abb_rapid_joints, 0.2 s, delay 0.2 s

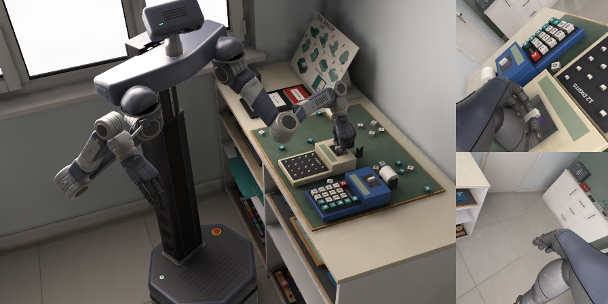R joints 104 68 -37 130 94 -108 15, 275 -366 320, 1 0 -100, 100 1 1, 96, tips 15 -12 123, 21 106 124, 4 106 125, -13 107 122, -28 104 102. L joints 3 59 85 83 -24 -109 -111, 441 419 69, 1 -4 -100, -83 55 -3, 2, tips 18 -34 106, 19 -56 108, 6 -45 63, -10 -43 56, -22 -42 51. Torso joints 592. Base. Camera 1314 -1035 1406, -56 55 -62, 73 68 -7
T_ROB_R: MoveAbsJ [104.2,68.4,-36.7,129.6,94.0,-108.5,14.6], vmax, fine, tool0;
T_ROB_R: g_MoveTo 96.0;
T_ROB_R: Set_thumb [14.9,-12.0,123.1];
T_ROB_R: Set_index [21.1,105.7,124.2];
T_ROB_R: Set_middle [3.9,106.3,125.3];
T_ROB_R: Set_ring [-12.5,106.7,121.6];
T_ROB_R: Set_little [-28.1,104.4,102.2];
T_ROB_L: MoveAbsJ [2.9,59.3,84.8,82.7,-23.9,-108.5,-111.1], vmax, fine, tool0;
T_ROB_L: g_MoveTo 1.9;
T_ROB_L: Set_thumb [18.4,-33.6,106.2];
T_ROB_L: Set_index [18.9,-56.3,107.9];
T_ROB_L: Set_middle [6.4,-44.8,62.8];
T_ROB_L: Set_ring [-10.1,-43.2,55.7];
T_ROB_L: Set_little [-22.0,-41.8,51.0];
Set_torso [592.4];
Set_base [0.0,0.0,0.0];

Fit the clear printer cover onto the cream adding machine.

T_ROB_R: MoveAbsJ [103.6,69.0,-36.8,129.5,93.9,-108.3,15.2], vmax, fine, tool0;
T_ROB_L: MoveAbsJ [3.2,57.8,85.8,80.6,-23.0,-106.5,-111.4], vmax, fine, tool0;
T_ROB_L: g_MoveTo 0.0;
T_ROB_L: Set_thumb [18.4,-44.6,100.0];
T_ROB_L: Set_index [21.0,-43.4,100.7];
T_ROB_L: Set_ring [-10.4,-42.7,55.8];
T_ROB_L: Set_little [-21.4,-41.3,51.4];
Set_torso [591.4];
Set_base [0.0,-0.1,0.0];
